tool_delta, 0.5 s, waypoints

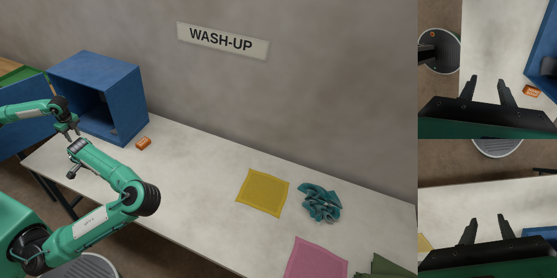R -457 933 682, 8 98 16, -94 1 35, 44. L -684 955 937, 0 100 0, 44 0 90, 45. Base. Camera 1236, 2 71 70, 100 -2 0

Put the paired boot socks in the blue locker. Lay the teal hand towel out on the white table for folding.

R501501500 L501500500 B508475500
